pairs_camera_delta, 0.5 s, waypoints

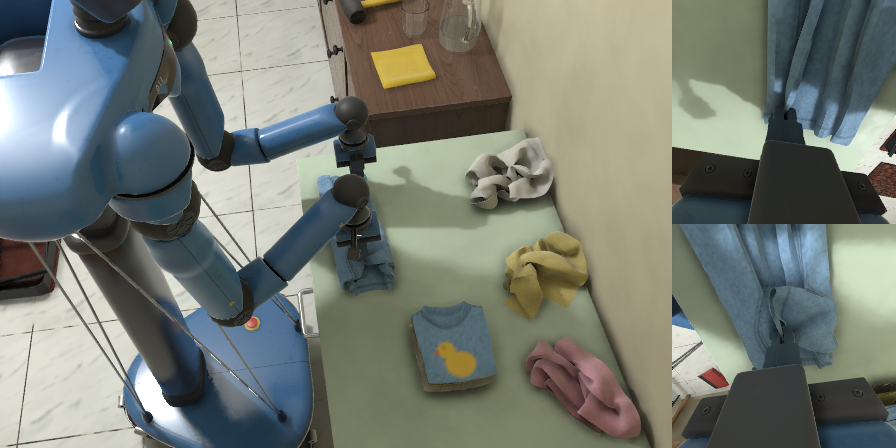R 56 66 1591, 12 58 81, 98 -17 -2, 2. L 52 -116 1743, 8 58 81, -99 15 -2, 3. Base. Camera 2172, -5 -58 -81

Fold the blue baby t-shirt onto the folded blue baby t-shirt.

R: position x=-3 y=+4 z=+1 rotation rx=-0.3 ry=-2.0 rz=+1.4 grip=-2 | L: position x=-1 y=+2 z=+2 rotation rx=-0.1 ry=-0.8 rz=+0.5 grip=-3 | base forward=+0 left=+0 turn_left=+0.0
